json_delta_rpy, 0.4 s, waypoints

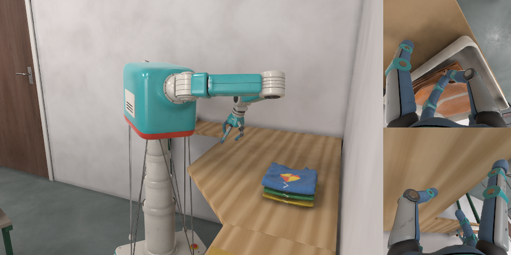R 344 -110 94, -4 36 -93, -52 79 33, 48, tips 0 -31 123, 90 0 114, 0 31 123, -96 0 109. L 305 447 34, -4 17 -98, -66 -75 -10, 0, tips 0 8 120, 75 0 122, 0 -4 119, -85 0 118. Base. Camera -415 -1393 564, 38 88 -28, 92 -39 0

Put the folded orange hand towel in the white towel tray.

{"right": {"position": {"x": -0.7, "y": 0.6, "z": -0.3}, "rotation": {"roll": 0.1, "pitch": -0.3, "yaw": 0.7}, "thumb": {"thumb_x": 0.0, "thumb_y": -0.1, "thumb_z": 0.0}, "index": {"index_x": 3.0, "index_y": 0.0, "index_z": -2.9}, "middle": {"middle_x": 0.0, "middle_y": -0.3, "middle_z": -0.1}, "ring": {"ring_x": 0.4, "ring_y": 0.0, "ring_z": 0.1}}, "left": {"position": {"x": -2.6, "y": -1.1, "z": 0.0}, "thumb": {"thumb_x": 0.0, "thumb_y": -20.0, "thumb_z": -15.8}, "index": {"index_x": -0.4, "index_y": 0.0, "index_z": 0.2}, "middle": {"middle_x": 0.0, "middle_y": 25.1, "middle_z": -22.0}, "ring": {"ring_x": -0.4, "ring_y": 0.0, "ring_z": -0.7}}, "base": {"forward": -0.3, "left": 0.0, "turn_left": 0.0}}
